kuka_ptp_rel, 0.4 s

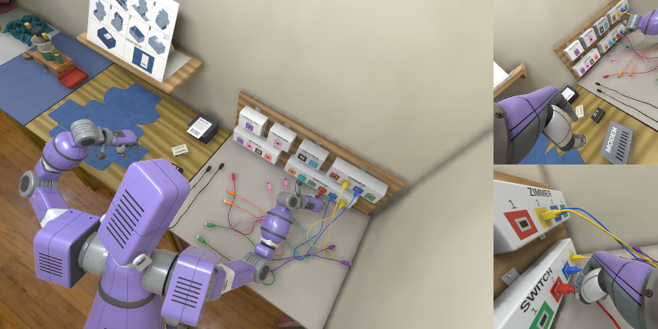R joints 55 33 3 81 -18 -71 118, 605 -570 85, 74 -24 -63, -31 -95 0, 0, tips 10 45 123, 17 51 125, 6 45 63, -10 43 56. L joints 84 59 -22 122 82 -94 15, 457 219 264, 0 -1 -100, -82 57 -1, 15, tips 15 -25 124, 15 -68 125, 6 -43 75, -10 -40 67. Torso joints 387. Base. Camera -33 -281 1251, 51 5 -86, 27 -96 10

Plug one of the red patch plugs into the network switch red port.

R: PTP_REL {A1 -1.94, A2 0.35, A3 0.99, A4 2.61, A5 0.53, A6 -0.90, A7 -0.26}
R: SET_thumb({thumb_x -1.7, thumb_y -19.8, thumb_z 8.3})
R: SET_index({index_x -4.0, index_y 19.3, index_z 9.4})
R: SET_middle({middle_x 0.0, middle_y -1.0, middle_z 4.6})
R: SET_ring({ring_x 0.0, ring_y -1.0, ring_z 3.6})
L: PTP_REL {A1 -0.13, A2 0.25, A3 0.25, A4 0.31, A5 0.21, A6 0.04, A7 0.13}
L: GRIP(15.7)
SET_base({forward 0.2, left -0.1, turn_left 0.05})
